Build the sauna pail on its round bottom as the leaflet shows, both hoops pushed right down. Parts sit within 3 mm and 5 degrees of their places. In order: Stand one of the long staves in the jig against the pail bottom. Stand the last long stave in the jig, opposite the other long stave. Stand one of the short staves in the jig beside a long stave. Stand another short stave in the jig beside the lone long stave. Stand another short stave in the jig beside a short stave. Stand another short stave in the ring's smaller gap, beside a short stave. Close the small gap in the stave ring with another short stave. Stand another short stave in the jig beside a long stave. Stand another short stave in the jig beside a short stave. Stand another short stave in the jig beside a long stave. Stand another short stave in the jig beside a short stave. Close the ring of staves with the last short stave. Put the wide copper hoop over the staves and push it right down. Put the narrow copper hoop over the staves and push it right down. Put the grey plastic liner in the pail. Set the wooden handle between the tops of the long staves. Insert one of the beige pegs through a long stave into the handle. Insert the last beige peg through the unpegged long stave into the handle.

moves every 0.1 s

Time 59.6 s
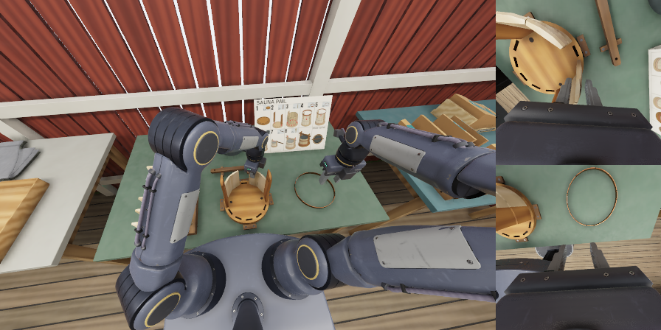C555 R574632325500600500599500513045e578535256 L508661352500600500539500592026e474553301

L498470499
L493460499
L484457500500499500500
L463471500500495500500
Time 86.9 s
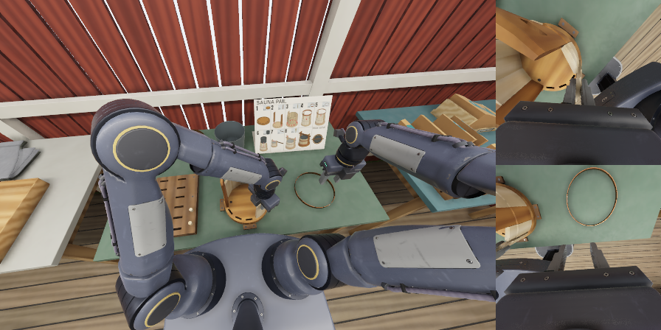C555 R574632325500600500599500513045e578535257 L514657312501600500561499421009e463543292

L496507502
L499506500
L499506499
L499504499
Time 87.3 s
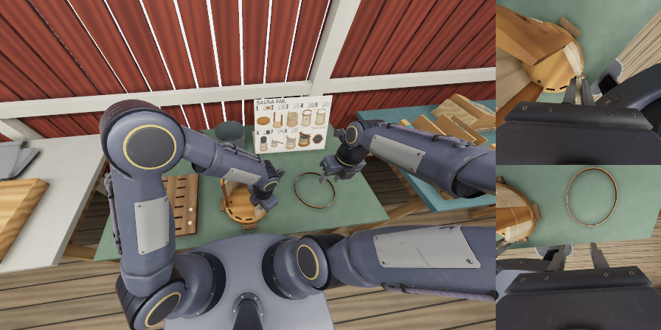C555 R574632325500600500599500513045e578535257 L514660313500600500561499421009e464544293

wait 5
L499499498
hold
hold
L499499499
hold
L499500499
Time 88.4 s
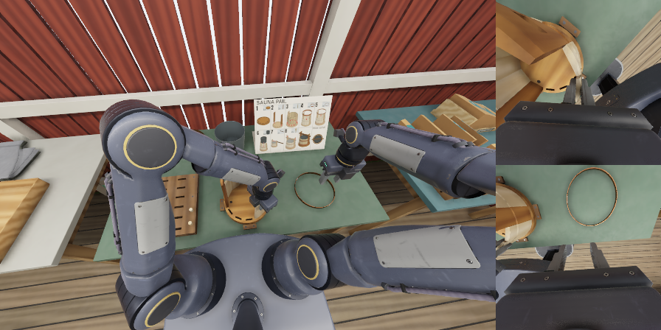C555 R574632325500600500599500513045e578535257 L514660312501600500561499421009e464544293

L499504499
L499507499500500500517
L499505499
hold
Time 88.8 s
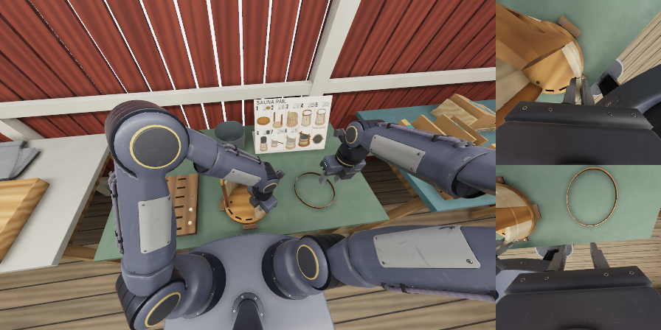C555 R574632325500600500599500513045e578535257 L514662312501600500561499421009e465544294

hold
hold
hold
L499497499
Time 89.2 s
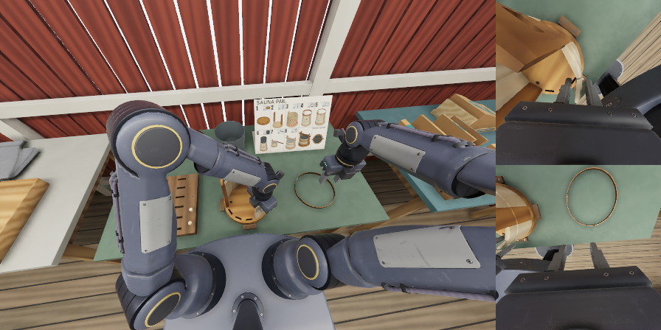C555 R574632325500600500599500513045e578535257 L513662312500600500561499421026e465545294

L499485499
L499470498
L494460497500499500500
L486457496501495500500
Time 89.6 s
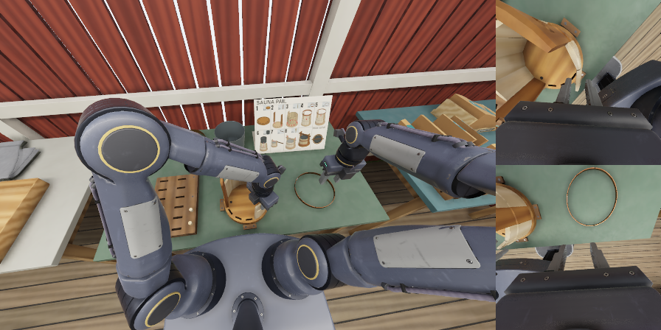C555 R574632325500600500599500513045e577535257 L513651312501600500562500421026e458540289

L468469492503480498500
L450483489505463496500
L439494487506456496500
L432499488507453497500
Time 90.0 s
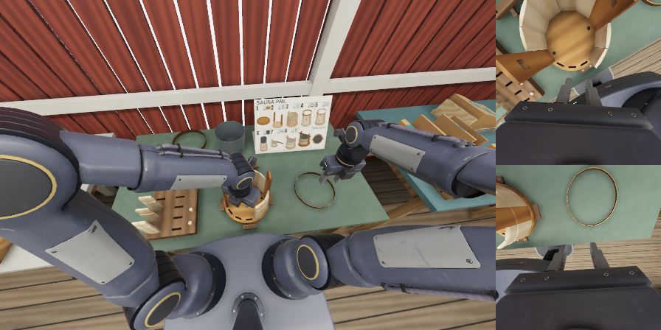C555 R574632325500600500599500513045e578535257 L497642309503600506587500450026e442533271

L431502491507454499500
L428503495507453500500
L428505499508453501500
L429506501508454503500
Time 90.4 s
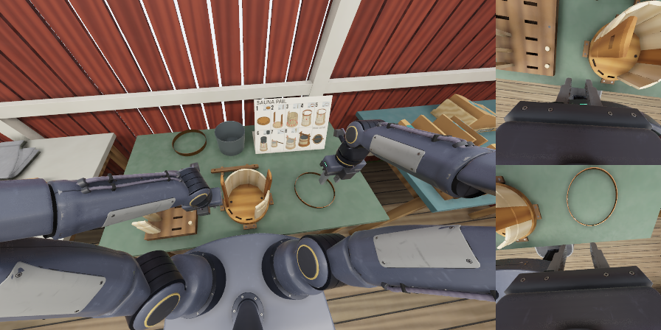C555 R574632325500600500599500513045e578535257 L467644306498598518598499518026e427532254

L426506501507453505500
L426505502506453506500
L427505502505454507500
L428505501504454508500
